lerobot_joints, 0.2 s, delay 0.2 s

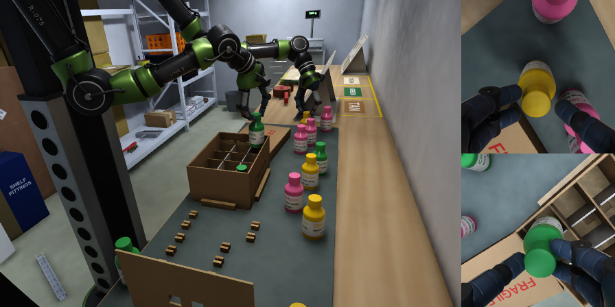R joints -32 11 100 17 -66 157, 516 93 211, 9 9 -99, -58 -81 -12, 20, tips 0 -18 145, 12 19 146, -12 18 146. L joints 25 28 61 38 -74 109, 638 407 126, 0 0 -100, 76 -65 0, 30, tips 0 24 145, 12 -23 146, -12 -23 147. Torso joints 812. Base. Camera 734 -699 496, -33 83 -45, 94 33 -7
{"right_j1.pos": -32.3, "right_j2.pos": 10.7, "right_j3.pos": 99.5, "right_j4.pos": 16.5, "right_j5.pos": -65.9, "right_j6.pos": 157.1, "right_grip.pos": 16, "right_thumb_x.pos": 0.0, "right_thumb_y.pos": -18.2, "right_thumb_z.pos": 144.9, "right_index_x.pos": 11.5, "right_index_y.pos": 19.1, "right_index_z.pos": 146.5, "right_middle_x.pos": -11.5, "right_middle_y.pos": 18.0, "right_middle_z.pos": 146.0, "left_j1.pos": 24.8, "left_j2.pos": 28.1, "left_j3.pos": 61.5, "left_j4.pos": 37.5, "left_j5.pos": -73.8, "left_j6.pos": 109.4, "left_grip.pos": 24, "left_thumb_x.pos": 0.0, "left_thumb_y.pos": 24.2, "left_thumb_z.pos": 145.0, "left_index_x.pos": 11.5, "left_index_y.pos": -23.1, "left_index_z.pos": 146.2, "left_middle_x.pos": -11.5, "left_middle_y.pos": -23.3, "left_middle_z.pos": 146.9, "t1.pos": 812.4, "forward.pos": 0.0, "left.pos": 0.0, "turn_left.pos": 0.0}

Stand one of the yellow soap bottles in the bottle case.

{"right_j1.pos": -32.4, "right_j2.pos": 9.3, "right_j3.pos": 90.5, "right_j4.pos": 18.2, "right_j5.pos": -55.8, "right_j6.pos": 153.6, "right_grip.pos": 4, "right_thumb_x.pos": 0.0, "right_thumb_y.pos": -4.7, "right_thumb_z.pos": 139.8, "right_index_x.pos": 11.5, "right_index_y.pos": 4.5, "right_index_z.pos": 140.8, "right_middle_x.pos": -11.5, "right_middle_y.pos": 6.5, "right_middle_z.pos": 141.4, "left_j1.pos": 24.8, "left_j2.pos": 28.4, "left_j3.pos": 59.1, "left_j4.pos": 38.0, "left_j5.pos": -72.0, "left_j6.pos": 108.0, "left_grip.pos": 24, "left_thumb_x.pos": 0.0, "left_thumb_y.pos": 23.8, "left_thumb_z.pos": 145.0, "left_index_x.pos": 11.5, "left_index_y.pos": -22.7, "left_index_z.pos": 146.1, "left_middle_x.pos": -11.5, "left_middle_y.pos": -23.2, "left_middle_z.pos": 146.9, "t1.pos": 812.4, "forward.pos": 0.0, "left.pos": 0.0, "turn_left.pos": 0.0}
